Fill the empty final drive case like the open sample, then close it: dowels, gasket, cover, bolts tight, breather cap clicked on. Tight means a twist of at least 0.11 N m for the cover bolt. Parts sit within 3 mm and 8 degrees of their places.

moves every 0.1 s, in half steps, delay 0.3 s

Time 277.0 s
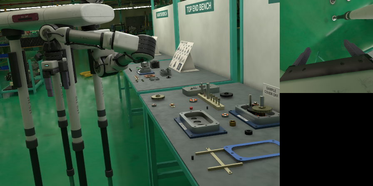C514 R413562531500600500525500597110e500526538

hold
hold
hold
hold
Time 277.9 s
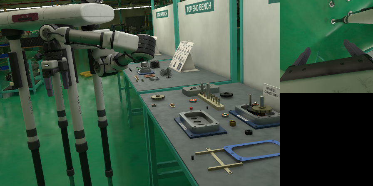C514 R413562532500600500525500597110e500526537

B511494500
hold
hold
hold
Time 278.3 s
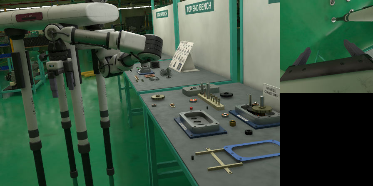C514 R420562525500600500525500597110e507526531

hold
hold
hold
hold
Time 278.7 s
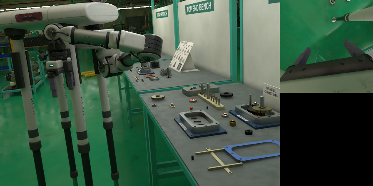C514 R419562526500600500525500597110e506526532

hold
B497502500
B488507500
B479512500
B479512500
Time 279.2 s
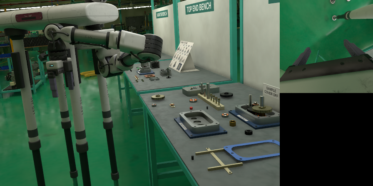C514 R419562526500600500525500597110e506526532

B488507500
hold
hold
hold
